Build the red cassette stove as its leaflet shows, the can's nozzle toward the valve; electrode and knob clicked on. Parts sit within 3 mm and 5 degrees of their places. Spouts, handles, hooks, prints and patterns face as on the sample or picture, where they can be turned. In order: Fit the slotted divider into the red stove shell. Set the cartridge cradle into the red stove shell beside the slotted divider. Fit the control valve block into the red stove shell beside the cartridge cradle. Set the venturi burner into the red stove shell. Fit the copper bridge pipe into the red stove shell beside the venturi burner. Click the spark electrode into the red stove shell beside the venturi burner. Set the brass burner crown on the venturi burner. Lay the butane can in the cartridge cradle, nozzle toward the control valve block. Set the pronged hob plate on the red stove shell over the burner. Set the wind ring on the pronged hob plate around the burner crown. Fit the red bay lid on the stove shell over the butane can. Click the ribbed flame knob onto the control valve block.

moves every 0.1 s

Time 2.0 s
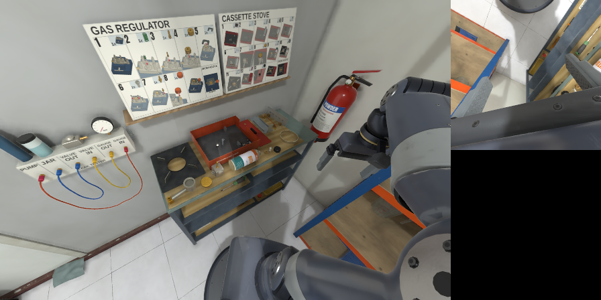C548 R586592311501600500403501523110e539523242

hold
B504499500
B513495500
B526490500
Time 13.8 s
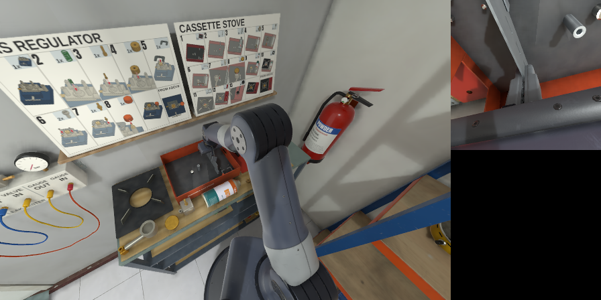C549 R479653380485595527413501451002e518546304

R501505499
hold
hold
hold
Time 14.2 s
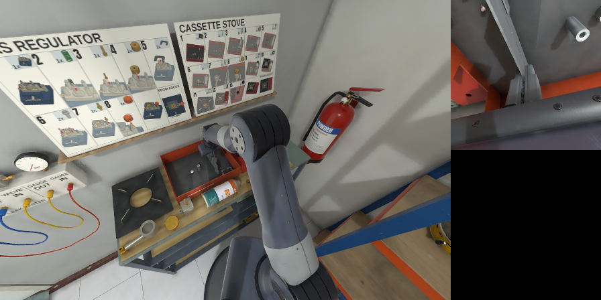C549 R480655380485595527413501451002e517547305

R500499499500500500513
hold
hold
hold
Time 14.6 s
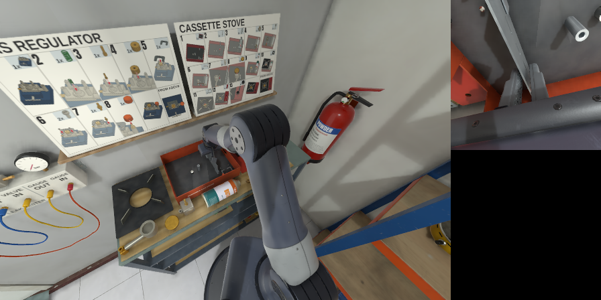C549 R479655380485595527413501451015e517547305

hold
hold
hold
R502491497
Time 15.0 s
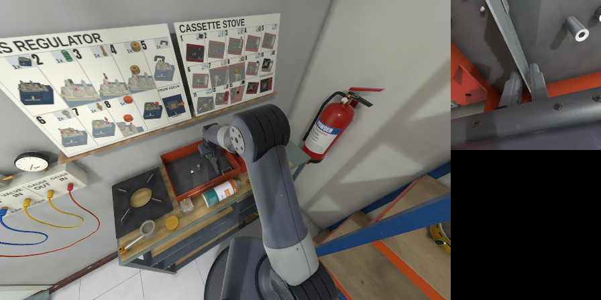C549 R479655380485595527413501451015e517547305

R503482495
R504477495499502500500
R506477497498505500540
R508482500497509501540
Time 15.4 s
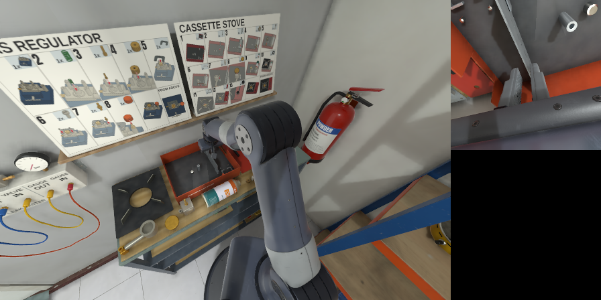C549 R481646378486596526410500455021e520543301

R510490501496512502540
R511494503496515503540
R512494504496517503540
R513496504496518503532
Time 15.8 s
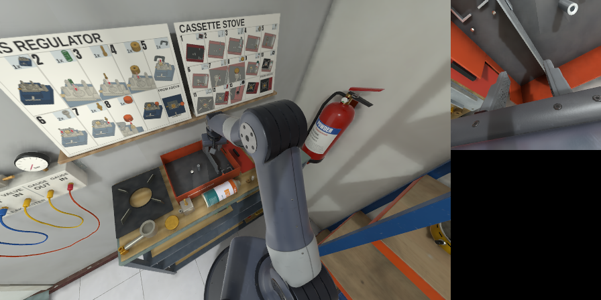C549 R485643380488596524404494474052e522542301

R513497504496518503500
R513497504496518503500
R513497504496518503500
R513498504496518503500
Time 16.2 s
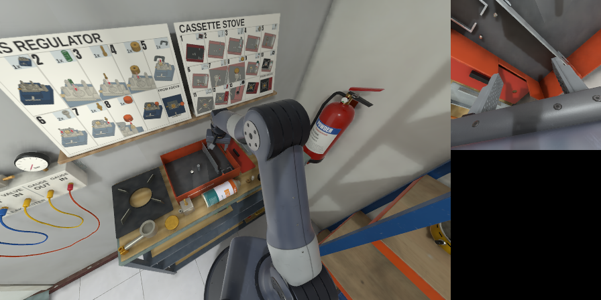C549 R491642382490597520401488505075e524543303

R514498504497518503500
R514498504497518502500
R513498504497518502500
R513499504497518502500
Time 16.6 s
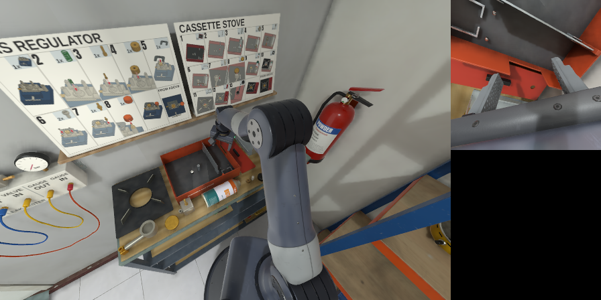C549 R497642384491598518407486533075e526543304

R513499504497519502500
R513499504497518502500
R513500504497518502500
R513501503497518502500
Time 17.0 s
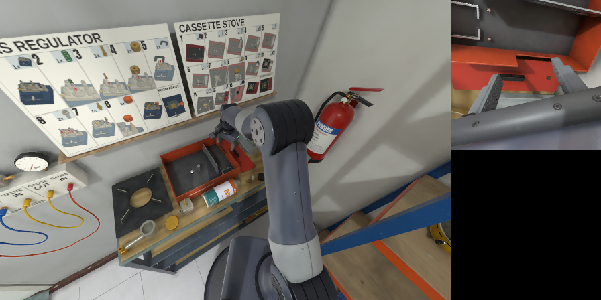C549 R502642386493599516420485558075e528544306

R513502503497518502500
R513502504497519502500
R513502504497519502500
R513502503497518501500
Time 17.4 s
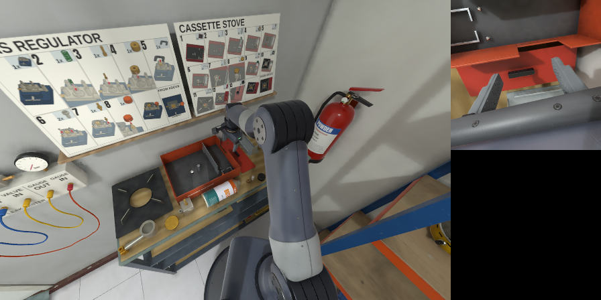C549 R507643388494599513440486579075e529546309

R513502503498518501500
R513502503498518501500
R513503503497518501500
R513504503497519501500
